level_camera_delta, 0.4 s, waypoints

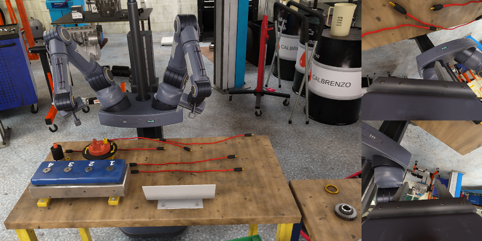R -536 677 1341, -12 60 79, -86 34 -39, 70. L -8 692 1308, -31 77 56, -90 -43 8, 70. Base. Camera 865, -2 49 87, 100 5 0

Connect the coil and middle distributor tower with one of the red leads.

R468518475486460503500 L467517487490548490500 B500500500
